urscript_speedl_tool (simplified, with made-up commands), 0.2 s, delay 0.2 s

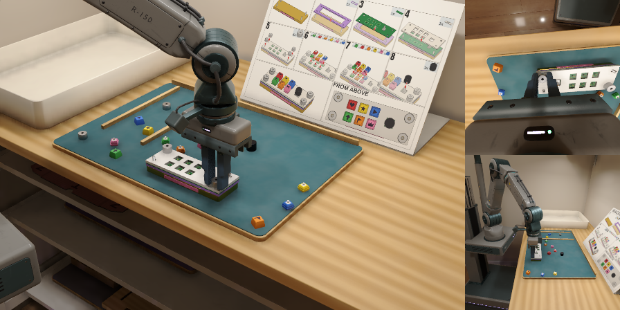R -30 597 913, -1 100 0, -80 -1 60, 17. Camera 1428, 0 52 86, 100 0 0

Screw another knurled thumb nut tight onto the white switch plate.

speedl(in_tool([0.000, 0.000, 0.000, 0.02, 0.03, 2.24]), a=5)
rq_move(225)
